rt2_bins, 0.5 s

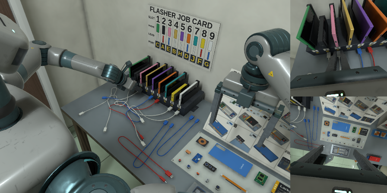R 491 -325 287, 0 0 -100, 0 -100 0, 128. L 707 246 27, 67 -4 -75, -6 -100 0, 15. Base. Camera 12 -391 756, 59 50 -64, 64 -77 -1

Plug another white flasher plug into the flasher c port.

0 127 128 128 128 128 128 0 128 128 128 127 129 129 196 128 128 128
